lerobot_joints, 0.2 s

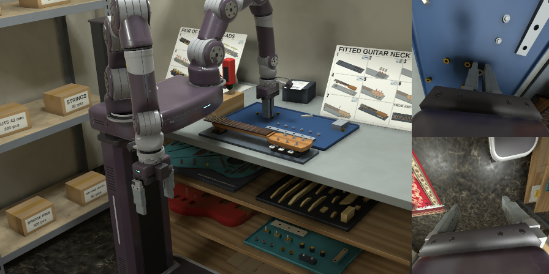R joints 32 20 30 119 0 11 -32, 300 -337 87, 0 0 -100, 0 100 0, 94. L joints 80 29 36 107 -1 8 102, 116 493 34, 0 0 -100, 1 -100 0, 15. Torso joints 742. Base. Camera 1188 -1164 767, -60 70 -39, 77 63 -5
{"right_j1.pos": 31.8, "right_j2.pos": 20.1, "right_j3.pos": 29.9, "right_j4.pos": 119.4, "right_j5.pos": 0.0, "right_j6.pos": 10.6, "right_j7.pos": -31.9, "right_grip.pos": 100, "left_j1.pos": 79.5, "left_j2.pos": 28.7, "left_j3.pos": 36.1, "left_j4.pos": 107.0, "left_j5.pos": -1.2, "left_j6.pos": 8.1, "left_j7.pos": 102.2, "left_grip.pos": 16, "t1.pos": 742.4, "forward.pos": 0.0, "left.pos": 0.0, "turn_left.pos": 0.0}

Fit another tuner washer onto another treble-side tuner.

{"right_j1.pos": 31.9, "right_j2.pos": 20.2, "right_j3.pos": 29.9, "right_j4.pos": 119.3, "right_j5.pos": 0.1, "right_j6.pos": 10.6, "right_j7.pos": -32.0, "right_grip.pos": 100, "left_j1.pos": 76.8, "left_j2.pos": 28.6, "left_j3.pos": 36.2, "left_j4.pos": 107.3, "left_j5.pos": 1.4, "left_j6.pos": 7.7, "left_j7.pos": 102.3, "left_grip.pos": 15, "t1.pos": 742.4, "forward.pos": 0.0, "left.pos": 0.0, "turn_left.pos": 0.0}
